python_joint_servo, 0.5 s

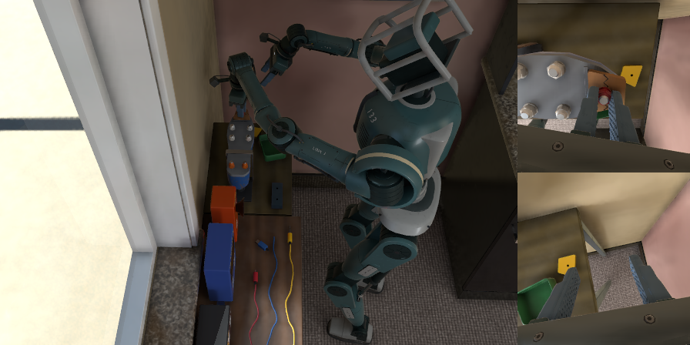R joints 32 46 -23 109 -130 86 15, 527 -284 184, 49 14 -86, 28 -96 0, 60. L joints 79 -17 -68 35 -117 95 52, 547 -97 186, 0 0 -100, 5 -100 0, 14. Torso joints 465. Base. Camera 91 1076 1529, 19 -57 -80, -95 -31 -1
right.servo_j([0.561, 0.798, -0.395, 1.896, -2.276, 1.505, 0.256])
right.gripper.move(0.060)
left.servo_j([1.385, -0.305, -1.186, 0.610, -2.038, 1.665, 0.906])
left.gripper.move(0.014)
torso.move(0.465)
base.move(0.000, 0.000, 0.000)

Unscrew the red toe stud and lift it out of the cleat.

left.servo_j([1.370, -0.313, -1.131, 0.608, -2.095, 1.683, 2.014])
left.gripper.move(0.000)
